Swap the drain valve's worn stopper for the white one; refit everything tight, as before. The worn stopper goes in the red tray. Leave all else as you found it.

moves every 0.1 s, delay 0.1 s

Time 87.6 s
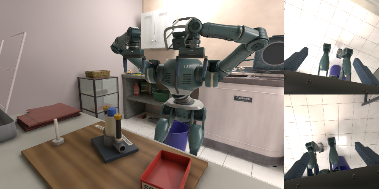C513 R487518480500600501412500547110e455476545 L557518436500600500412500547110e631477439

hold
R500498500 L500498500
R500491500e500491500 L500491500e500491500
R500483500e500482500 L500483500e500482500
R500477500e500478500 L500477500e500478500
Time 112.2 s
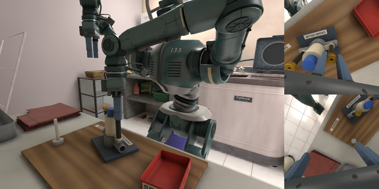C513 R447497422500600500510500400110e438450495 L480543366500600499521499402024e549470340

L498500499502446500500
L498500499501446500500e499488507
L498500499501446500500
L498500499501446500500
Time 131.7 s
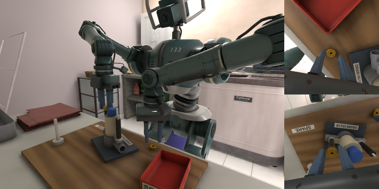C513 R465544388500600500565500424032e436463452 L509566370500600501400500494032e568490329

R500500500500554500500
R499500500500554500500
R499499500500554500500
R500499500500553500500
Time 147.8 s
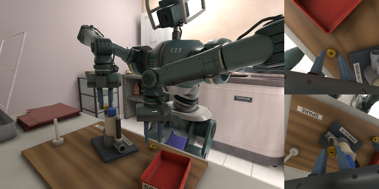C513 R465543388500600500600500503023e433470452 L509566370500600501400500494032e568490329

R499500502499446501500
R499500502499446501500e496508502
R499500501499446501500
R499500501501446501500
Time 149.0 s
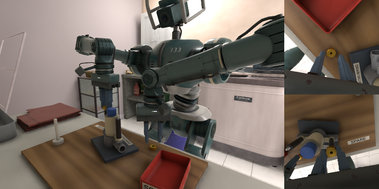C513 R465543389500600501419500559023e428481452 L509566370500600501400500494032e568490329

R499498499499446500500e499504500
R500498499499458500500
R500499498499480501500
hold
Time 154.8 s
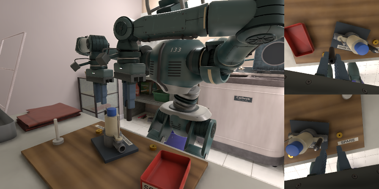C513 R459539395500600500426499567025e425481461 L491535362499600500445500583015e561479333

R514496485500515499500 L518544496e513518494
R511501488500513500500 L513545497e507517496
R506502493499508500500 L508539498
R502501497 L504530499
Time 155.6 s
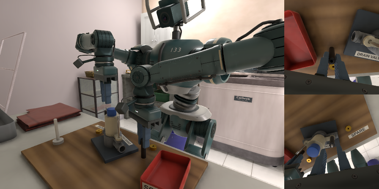C513 R466537388500600500445500584025e429479453 L501564360500600500445500583015e567493329

hold
hold
R499508500
R499517500
R499524500
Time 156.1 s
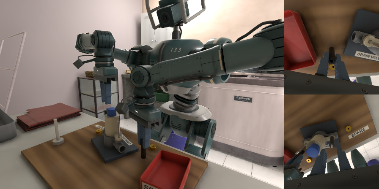C513 R465540388500600500445500584025e428481453 L501564360500600500445500583015e567493329

R500526500
R500520500
R500512500
R500506500
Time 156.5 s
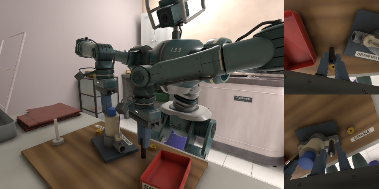C513 R465548388500600500445500584025e427485452 L501564360500600500445500583015e567493329

hold
hold
R500499499500500500475
hold
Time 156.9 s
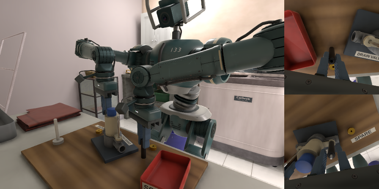C513 R465550388500600500445500584025e427486452 L501564360500600500445500583015e567493329

R500500500
hold
hold
hold
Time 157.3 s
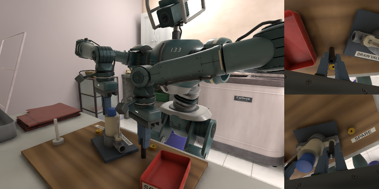C513 R465550388500600500445500584015e427486452 L501564360500600500445500583015e567493329

L500501500500500500510
hold
hold
hold
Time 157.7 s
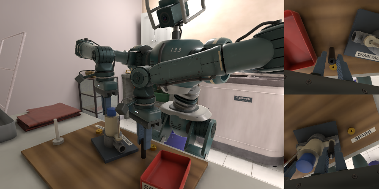C513 R465550388500600500445500584015e427486452 L501564360500600500445500583025e567493329

R500499500
R500492500
R500483500e502488502
R500470500
R500460500 L500498500
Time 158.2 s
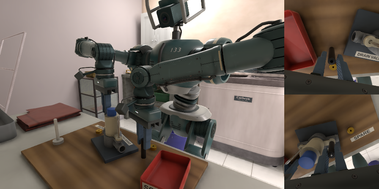C513 R465546388500600500445501584015e428483452 L501564360500600500445500583025e567493329

R499460500 L500491500
R498467503501502500500 L499482500500500500532
R491485511501505500500 L498469501
R484504519500508500500 L494459503
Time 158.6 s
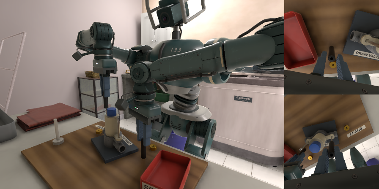C513 R465530389500600500446500584015e429476454 L500560360500600500445500583028e568491329

R478519525500512500500 L486457508e487476507
R476529528500514500500 L477460513
R477536528500514500500e488514532 L469466518
R479539526500514500500 L464473522
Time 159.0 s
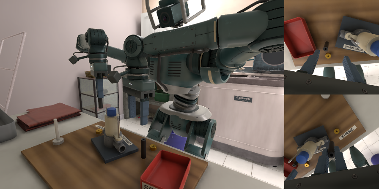C513 R456536399500600500461500592015e424480466 L494542363499600500445500583057e563482332

R481541522500515500500 L462481523
R484541519500515500500 L463489522
R488537514500512500500 L471497517
R493532508500509500500 L481502511
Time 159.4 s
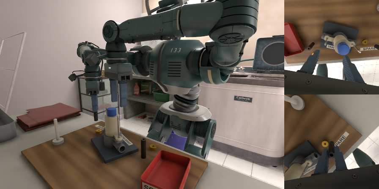C513 R448554409500600500483500599015e420488477 L478533373500600500445500583057e545477339

R497522503500507500500 L491503505
R499513501500504500500 L498502501
hold
hold
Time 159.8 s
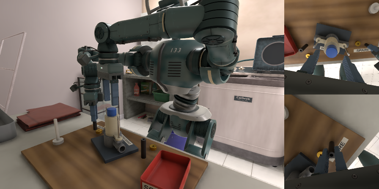C513 R446564412500600500494500600015e419493479 L473533376500600500445500583057e540478342

hold
L500507500
L500514501
L499523501e497508499
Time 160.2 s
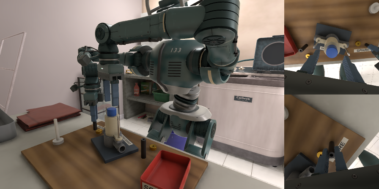C513 R446564412500600500494500600015e419493479 L473535376500600500445500583057e540478342

L500529500e496510499
L500528500
L500522500
L500515500
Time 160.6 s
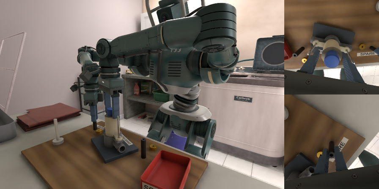C513 R446564412500600500494500600015e419493479 L473546376500600500445500583057e539483341

L500509500
L500505500
hold
hold
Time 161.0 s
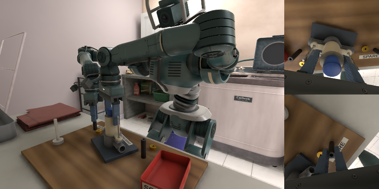C513 R446564412500600500494500600015e419493479 L473551376500600500445500583057e538485340

L500500500501500500460
L500500500501500500460
L499500500500500500460
L499500500500500500460
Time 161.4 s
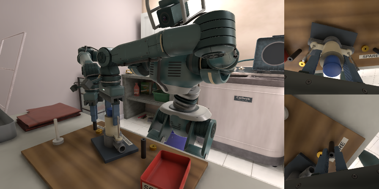C513 R446564412500600500494500600015e419493479 L473551377500600501445499583050e539486340

L500500500500500500490
L500500500500500500490
R500501500500500500510 L500500500500500500490
hold
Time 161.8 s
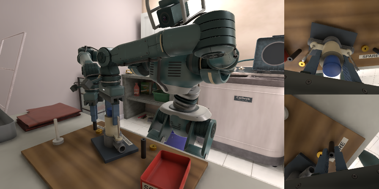C513 R446564412500600500494500600015e419493479 L473551377500600500445499583049e539486340

hold
hold
R500499500 L500498500
L500491500
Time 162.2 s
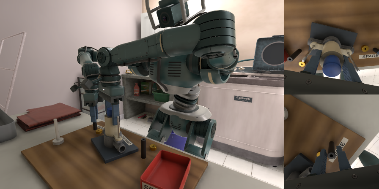C513 R446565412500600500494500600025e419493479 L473550377500600501445499583049e539485340

L500482499
L500469499
R500499500 L499457500
R500492500 L499454499
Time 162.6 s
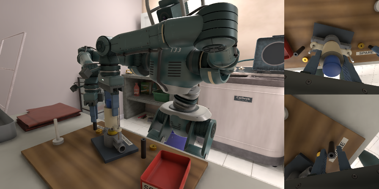C513 R446564412500600500494500600025e419493479 L473537377500600501445499583049e540480341

R500483500500500500512 L500460496499500500500
R502471497500497500500e502484499 L503474482e509487500
R505462493500493500500 L505489467e516495493
R513462484501489500500 L508503457
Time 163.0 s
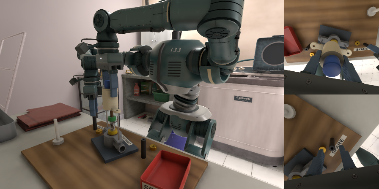C513 R447555411500600499491501600037e419489480 L474525371500600500445500584049e542474342

R519467476501487500500 L509513452
R524473470500486500500 L509522452
R527478466500486500500 L508527456
R528483464500487500500 L507534461
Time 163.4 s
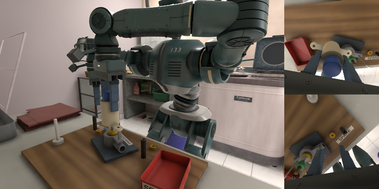C513 R455541400500600500471500596037e422482469 L478532351500600501445499583049e551479336

R528487464500487500500e518491459 L506539465
R528491465500487500500e520493461 L505543472
R526494467499488500500 L504545479
R520500475499491500500 L503542487e500518497
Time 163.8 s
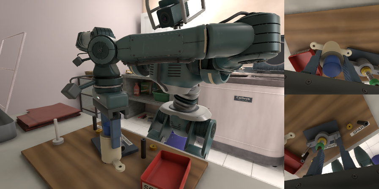C513 R469535382500600500450500587037e433478446 L480552335500600501445499584049e555491332

R512503484500494500500 L501535494e498513499
R506503492500497500500 L500524498
R502501498499499500500 L500514500
L501506500
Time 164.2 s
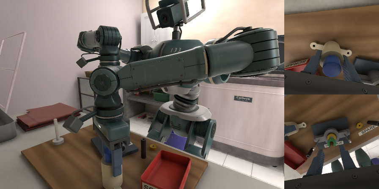C513 R473536377500600501445499584037e436479442 L481563334499600500445499584049e555495331

L501504501500500499500
hold
hold
R499509500
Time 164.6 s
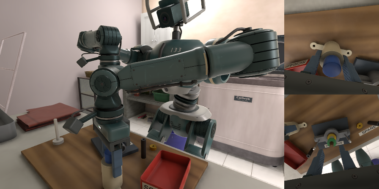C513 R473536378500600500445500584037e435479442 L481563334499600500445499583049e555496331

R498518499
R498524499
R499526499
R500521500
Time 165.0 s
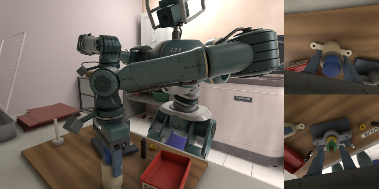C513 R472544377500600500445500584037e435482441 L481563334499600501445499583049e555496331

R500513500
R500506500
hold
hold
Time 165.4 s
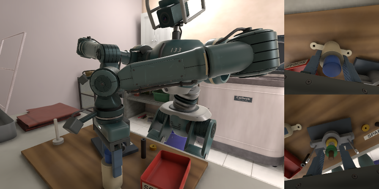C513 R472549378500600500445500584037e434485441 L481563334499600501445499584049e555496331

R500500500500500500463
hold
hold
hold
hold
